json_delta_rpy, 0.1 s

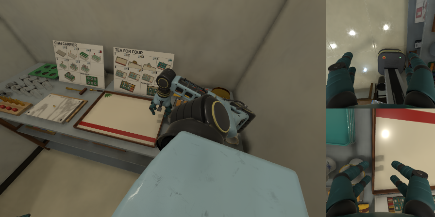R 266 -454 891, 13 3 -99, 96 23 14, 46, tips 19 -31 131, 19 30 131, -19 30 131, -19 -31 131. L 454 175 898, 0 0 -100, 0 -100 0, 112, tips 19 66 131, 19 -66 131, -19 -66 131, -19 66 131. Base. Head -67 49. Camera 83 -73 1401, 26 -60 -75, -92 -40 0

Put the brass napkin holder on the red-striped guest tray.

{"right": {"position": {"x": -11.5, "y": -13.9, "z": 0.3}, "rotation": {"roll": 0.0, "pitch": -0.4, "yaw": -4.0}, "grip": 0.44}}
